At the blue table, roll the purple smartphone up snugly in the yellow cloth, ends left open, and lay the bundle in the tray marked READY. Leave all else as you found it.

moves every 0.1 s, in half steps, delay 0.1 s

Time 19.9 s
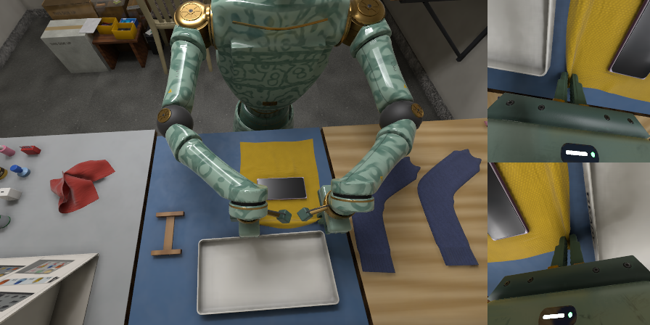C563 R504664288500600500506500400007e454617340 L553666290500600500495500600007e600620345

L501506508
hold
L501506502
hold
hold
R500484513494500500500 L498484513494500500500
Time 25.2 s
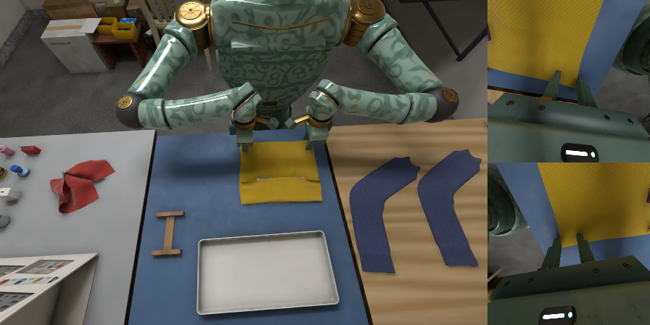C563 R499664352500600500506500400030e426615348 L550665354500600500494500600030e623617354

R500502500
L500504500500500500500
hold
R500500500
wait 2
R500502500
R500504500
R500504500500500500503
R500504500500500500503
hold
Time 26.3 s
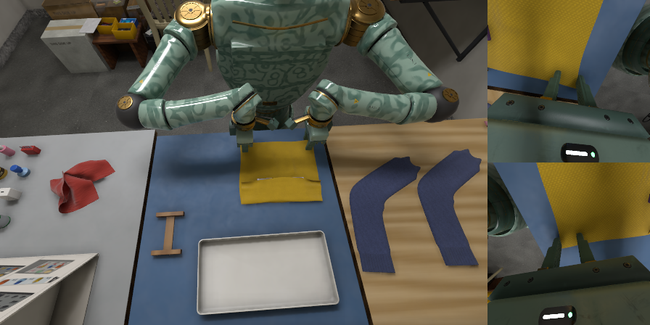C563 R499664352500600499506499400033e426616348 L550665354500600500494500600030e623617354

R500504500503500501497
hold
hold
hold
hold
R499504498500500500492 L499502496500500500491
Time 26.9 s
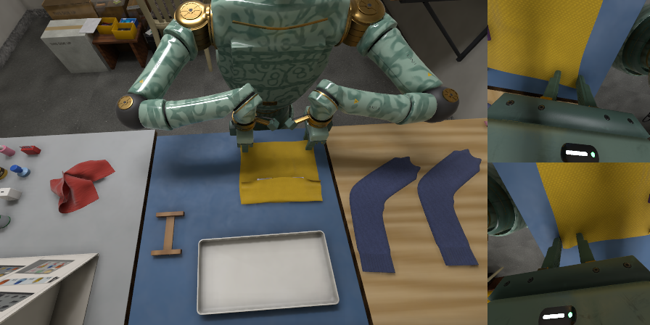C563 R499664352500600500506500400030e426615348 L550665354500600500494500600030e623617354

R500504494500500500490 L499502492500500500490
R501504489502500499490 L501502489500500500492
R501504489502500499490 L502502489500500500490
R499504490500500500494 L501502489500500500493
R499504490500500500495 L501502491500500500495
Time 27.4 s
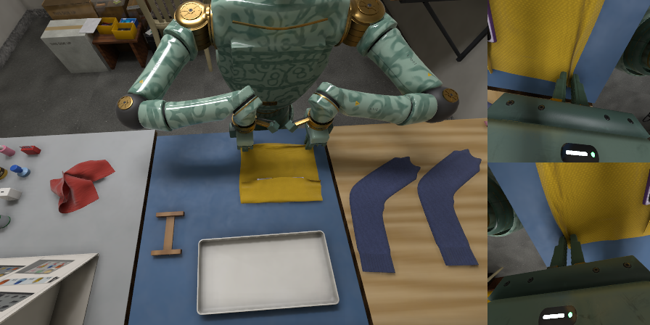C563 R499664350500600500506500400009e426616348 L550665352500600500494500600011e623617354

R500504494
L501502497
hold
hold
R502482487502500499500 L500480487
R502460476504500501500 L500458475502500499500
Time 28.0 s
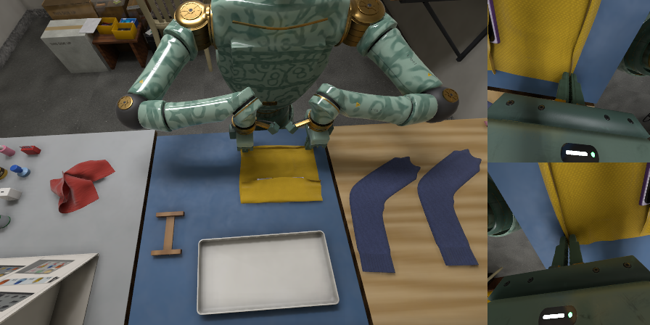C563 R499664349500600500506500400005e426616348 L550665350500600500494500600002e623617354

R504440467506500500500 L499440466504500501500
R505432460506500500500 L500434462507500502500
R505434454506500498500 L502434455506500500500
R505442446506500498500 L503442446506500500500e489464491
R502450438506500500500 L502450438506500500500e486476490
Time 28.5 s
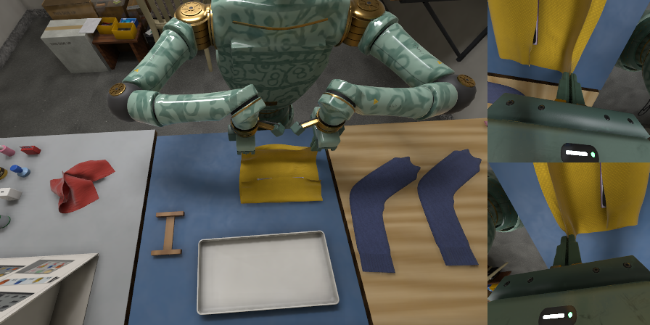C563 R500648338500600506506506400002e428604346 L550649339500600505494495600002e622605352

R505460433506500500500 L504460431506500500500
R504474427506500500500e532494487 L504474427506500500500
R503488423504500501500 L504486425504500501500
R503504423506500500500 L503502423505500502500
R504518425504500501500 L505516422504500501500
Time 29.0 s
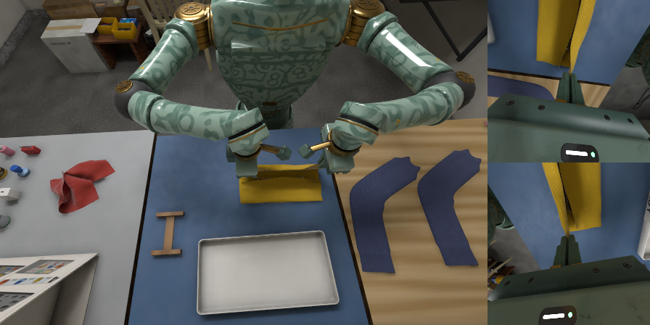C563 R502641318499599512506512401002e435599343 L551641320499599512495488599002e616600348

R503532429504500501500 L504530427504500501500
R501544436504500501500 L503540434504500501500
R501550449504500501500 L505548447504500501500
R501550460503500501500 L503548459
R500550468503500501500 L502548468502498499500
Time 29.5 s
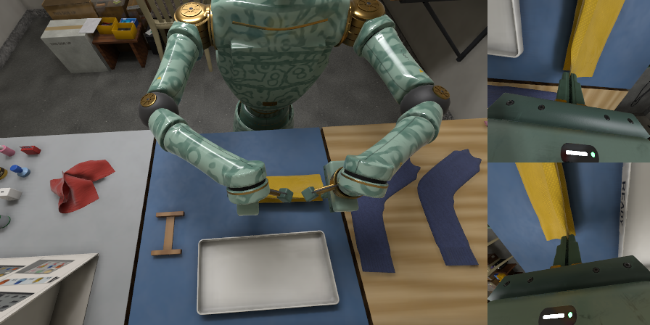C563 R503651301499598519506519402002e448605339 L552651303499598518495482598002e605606344

R500550477 L500550475
R500548481502500499500 L502546480502500499500
R501538485502500499511 L503538484502500499511
R501524491 L501522489
R502510493498500501500 L499510492
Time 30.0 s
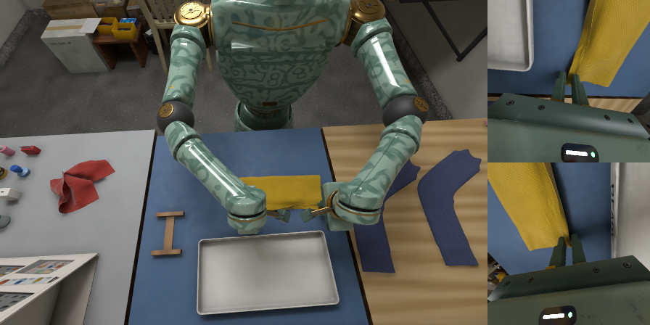C563 R503662295499598522506522403013e456612339 L553663296499598521494479598013e598613343

R500502483490500501500 L500502483489500499500e494512502
R499496471483500500506 L503496472483500500505e499510503
R495474472478500499500 L508472474480500498500e513496502
R492448482478502499512 L515448482478500499507e530482502
R494434506481502500500 L528430501480500498500
